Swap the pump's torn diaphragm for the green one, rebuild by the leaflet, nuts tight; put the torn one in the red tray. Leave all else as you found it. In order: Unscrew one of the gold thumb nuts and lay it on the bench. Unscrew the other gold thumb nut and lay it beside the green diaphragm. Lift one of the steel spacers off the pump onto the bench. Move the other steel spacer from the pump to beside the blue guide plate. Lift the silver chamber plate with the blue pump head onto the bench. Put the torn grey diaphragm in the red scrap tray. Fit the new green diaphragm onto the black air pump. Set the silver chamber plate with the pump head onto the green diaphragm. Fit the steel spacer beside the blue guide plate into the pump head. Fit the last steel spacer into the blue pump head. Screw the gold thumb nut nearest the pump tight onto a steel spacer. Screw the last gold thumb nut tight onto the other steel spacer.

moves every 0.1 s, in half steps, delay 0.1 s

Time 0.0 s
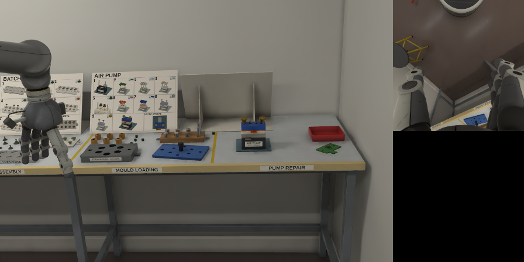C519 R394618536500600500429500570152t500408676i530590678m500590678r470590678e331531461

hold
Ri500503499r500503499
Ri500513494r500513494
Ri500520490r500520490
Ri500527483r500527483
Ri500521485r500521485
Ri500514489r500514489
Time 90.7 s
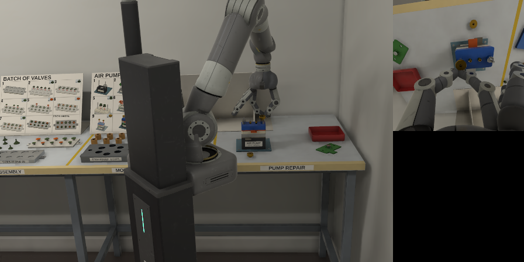C519 R561642697502600502403501524000t500487675i530614666m500507677r470614665e535531609

Ri500495503m500498499r500493505
Ri500499500r500497502
R500500496i500502499r500501499
R500500500500500500500i500500499r500502498
Ri500499500r500501499
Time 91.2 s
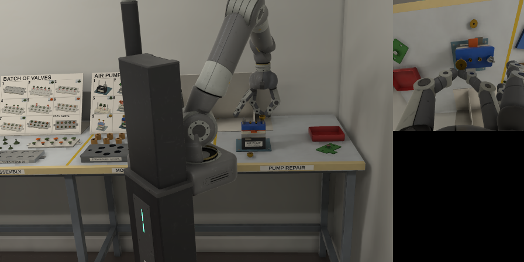C519 R561642697502600503403501523000t500486675i530611668m500507678r470610668e535531609

R500500498i500501499
Ri500501499m500497499
hold
Rt500497500i500502499m500502500r500503498
Rt500488501i500509494m500514501r500509494
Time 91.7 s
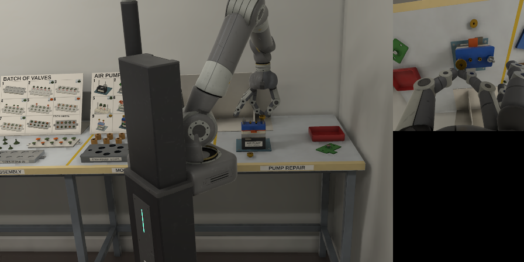C519 R561642697502600502403501523000t500486675i530611667m500507678r470611668e535531609

Rt500481501i500512491m500524501r500513490
Rt500482500i500511491m500523500r500511491
Rm500514500
hold
Rt500498500m500501500
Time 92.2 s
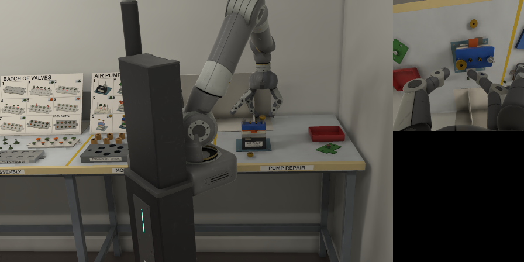C519 R561642697502600502403501523043t500466676i530624657m500532678r470623659e535531609

Rm500499500
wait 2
R495502486498510502500
R490506473496518502500
R487506471496520502500
R488506479496520502500t500504500m500497500
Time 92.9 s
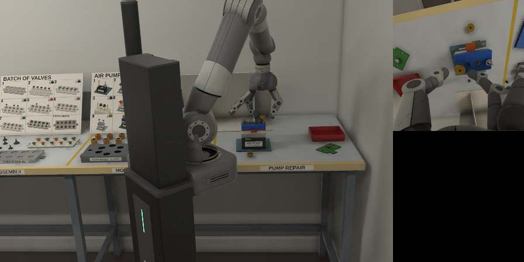C519 R559643692500600500406500534043t500466676i530625657m500531678r470623659e532530608

R495502488498524502500t500505499i500498502m500491498r500501499
R498500496500536502500t500503500i500501500m500498500r500502498
R500500500500566500500t500507498i500498502m500490497r500501499
R500500500498592500500t500500501i500500499m500502501r500503497
R500500500500600500500t500499501m500503501
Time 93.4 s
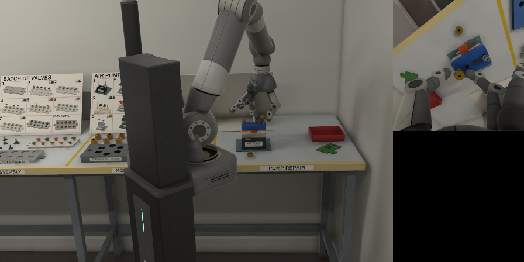C519 R558643691499600499435500576029t500472675i530622659m500524677r470622659e528528609

R500500500500600500500i500503497m500505501
R500498500500602500500i500503497
R500500500500598498500i500503497m500501500
R500500498500566500500i500503497
R500500500500524500500i500503497
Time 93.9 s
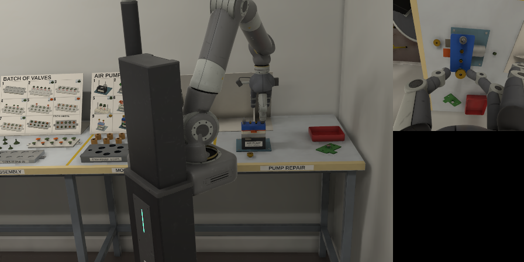C519 R558643691500600500516500599036t500470676i530619662m500529678r470622659e523527612

R502500500i500503497
Ri500503497
Ri500507494
R500498504
R503498508t500503500m500498500r500503497
R503498508t500505500m500495500
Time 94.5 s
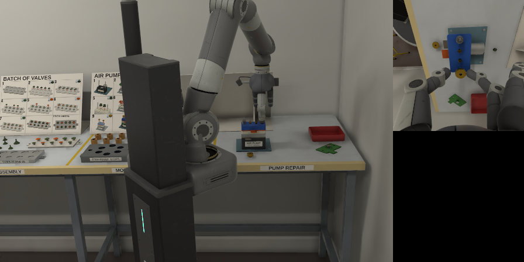C519 R558643692500600500517500599036t500470676i530623658m500529678r470622659e524527613

Rt500505500
Rt500505500m500495500r500503497
Rt500505500m500495500
Rt500505500m500495500
Rt500503499m500497499
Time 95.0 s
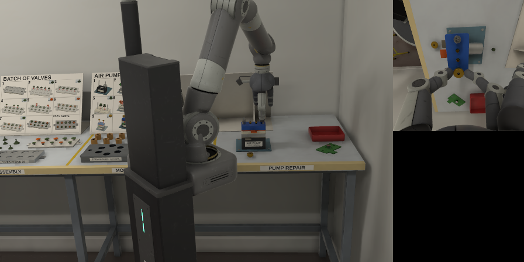C519 R558643692500600500517500599024t500476676i530625657m500523678r470621660e524527613

Rt500511495i500497502m500483493r500501499
Rt500520491i500493506m500470486r500497502
Rt500524489i500493506m500464482r500494505
Rt500522490i500492506r500494505
R500500500500488500500t500522490i500492506r500495503
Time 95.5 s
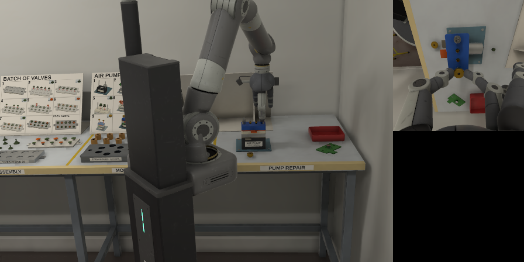C519 R558643692500600500517500599019t500479675i530618662m500521677r470614666e524527613

R500500500500470500500i500492506r500496503
R500500500500442500500i500492505r500496503e515504491
R500500500500414500500i500492505r500495503
R500500500500402502500t500522491i500493504r500498501
R500500500500398502500i500493504
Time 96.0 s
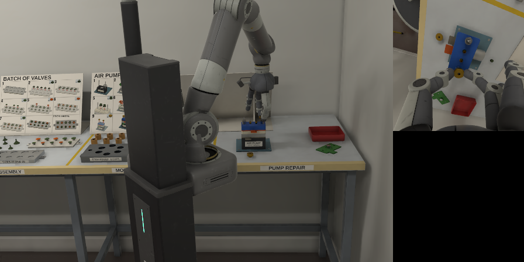C519 R558643692500600500465500594019t500479675i530606671m500521677r470606671e528528611

R500500500500424500500i500494503r500497502
R500500500500468500500
R498498500500494500500i500496502
R498498500i500496502r500499500
hold
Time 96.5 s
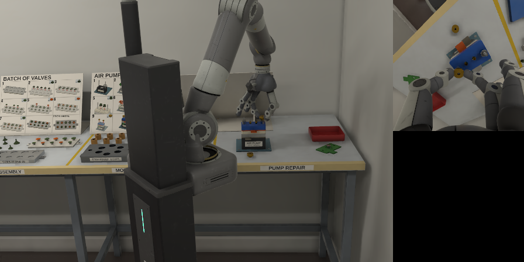C519 R558643692499600500428500570019t500478675i530597675m500521677r470603673e530529610

R500496500
R500492500t500523490r500497502
R500490500i500499500r500495502
R500488500
R500486500
Rr500496502
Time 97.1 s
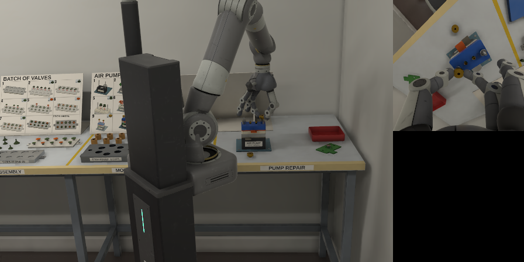C519 R558642692500600500429500570019t500478675i530595676m500521677r470598675e529528609

hold
hold
R498498498
R500486498
R504472498500502500500
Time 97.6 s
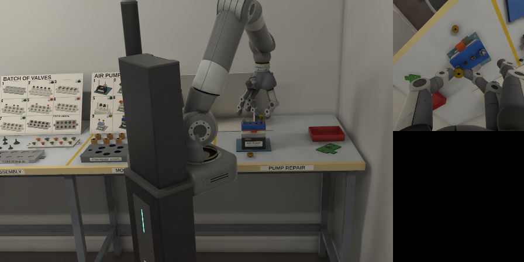C519 R558641692499600499428500570019t500478675i530595676m500521677r470595677e528528609

R517466492500506500500
R533474485500512500500
R554504477500518500500
R569534468500524500500
R579552463500528500500
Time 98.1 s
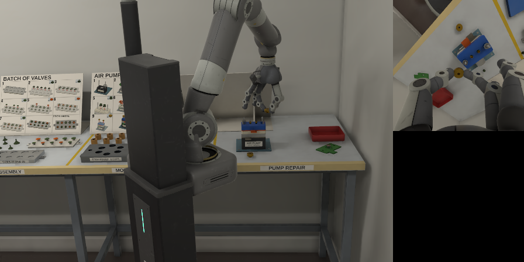C519 R567637688500600500437500577019t500478675i530595676m500521677r470595677e529528607

R583554463500530500500
R583556463500528500500e558526495
R581556463500528498500e556528493
R581556463500530498500
R577558463500528498500
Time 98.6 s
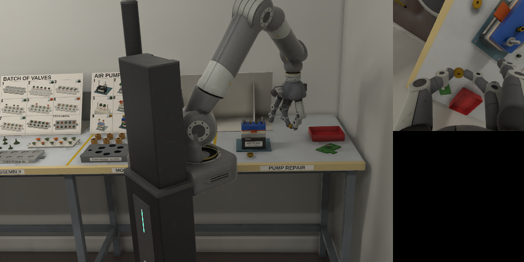C519 R590653678499600499461500592019t500478675i530595676m500521677r470595677e545536606

R560568473500520498500
R537572483500512498500
R515562493500506498500
R502546498
R498530500
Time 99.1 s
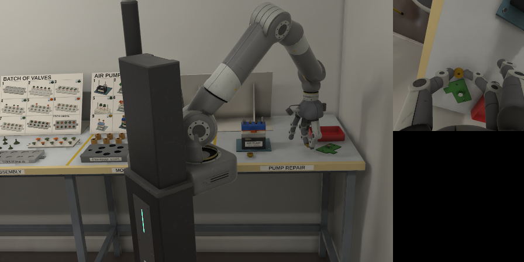C519 R602670673499600499474501597019t500478675i530595676m500521677r470595677e555544608

R500520500t500517493m500473488
Rt500506498m500490497
R500502500t500499500m500501500
Rt500498500m500502500
Rt500497500m500502500
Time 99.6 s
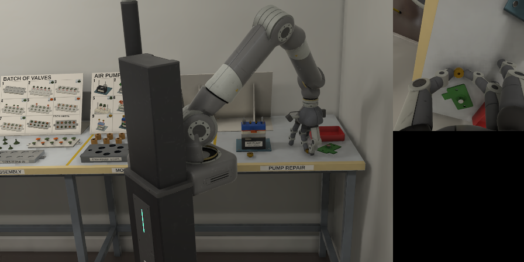C519 R602674673500600499474501597023t500477675i530595676m500523678r470595677e556545609

Rt500496500m500503500
Rt500491500i500514492m500508500r500515492
Rt500493500i500517491r500519490
Ri500517490m500504500r500516490
Ri500515490r500513491
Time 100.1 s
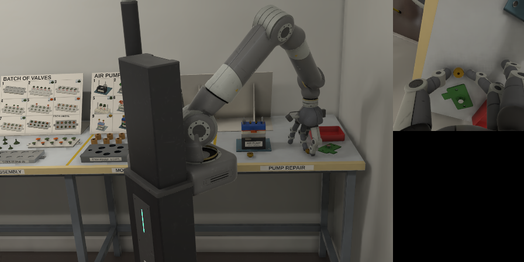C519 R602674673500600499474501597038t500469676i530609669m500530678r470610669e556545609

Ri500513490r500511491
Rr500510492
Ri500505496
Rr500505496
Ri500501499
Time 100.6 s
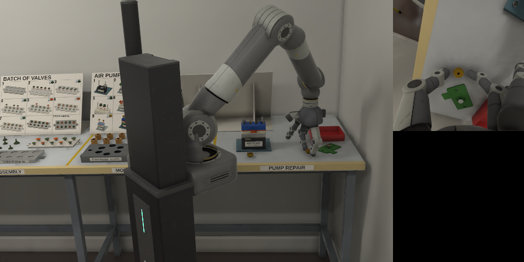C519 R602674673500600499474501597039t500468676i530624658m500530678r470623659e556545609

R500496500
R498482500r500502498
R498464502
R488442505
R475430510
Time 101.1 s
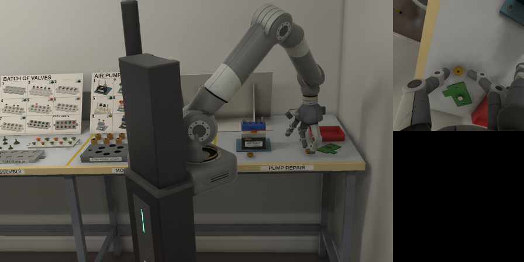C519 R601668673500600499474501597039t500468676i530624657m500530678r470623659e552541608

R454430520502500500500
R434440530502502502500
R421450537
R415454542500502502500
R411456542
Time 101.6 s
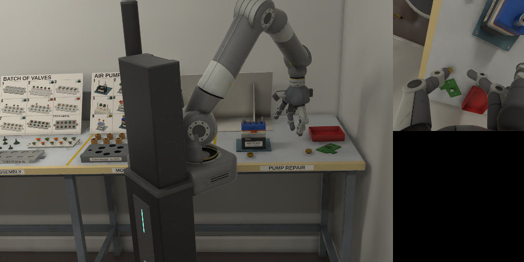C519 R585652680500600501475499597039t500468676i530624657m500530678r470623659e537532608

R411456542502502502500
R413458538e454480500
R421460535
R440470527
R460480520
